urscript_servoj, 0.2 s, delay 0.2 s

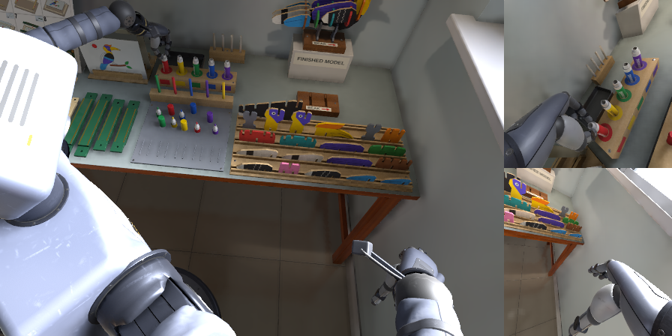R joints 2 127 -25 123 86 -20 39, 437 -426 994, 0 0 -100, 100 0 0, 96, tips 15 -12 123, 21 106 124, 4 106 125, -13 107 122, -28 104 102. L joints 49 69 -49 75 68 -51 15, 600 541 892, 3 -1 -100, -99 -17 -2, 5, tips 15 -32 124, 16 -59 125, 7 -45 63, -10 -43 56, -22 -41 51. Torso joints 673. Base. Camera 79 -320 1649, 44 34 -83, 69 -72 6
servoj([0.0326, 2.2192, -0.4448, 2.1482, 1.5080, -0.3481, 0.6852]) # right
rq_move(0) # right
set_thumb([0.015, -0.012, 0.123]) # right
set_index([0.021, 0.106, 0.124]) # right
set_middle([0.004, 0.106, 0.125]) # right
set_ring([-0.013, 0.107, 0.122]) # right
set_little([-0.028, 0.104, 0.102]) # right
servoj([0.8634, 1.2077, -0.8639, 1.3173, 1.1927, -0.8851, 0.2536]) # left
rq_move(242) # left
set_thumb([0.015, -0.032, 0.124]) # left
set_index([0.016, -0.059, 0.125]) # left
set_middle([0.007, -0.045, 0.063]) # left
set_ring([-0.010, -0.043, 0.056]) # left
set_little([-0.022, -0.041, 0.051]) # left
set_torso([0.673])
set_base([0.000, 0.000, 0.0000])

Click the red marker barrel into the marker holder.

servoj([0.0306, 2.2188, -0.4430, 2.1463, 1.5110, -0.3483, 0.6828]) # right
servoj([0.9829, 1.2159, -0.8993, 1.4179, 1.1882, -1.0082, 0.2962]) # left
rq_move(240) # left
set_index([0.015, -0.062, 0.125]) # left
set_middle([0.007, -0.044, 0.067]) # left
set_ring([-0.010, -0.041, 0.059]) # left
set_little([-0.022, -0.040, 0.054]) # left
set_base([0.000, 0.000, -0.0001])
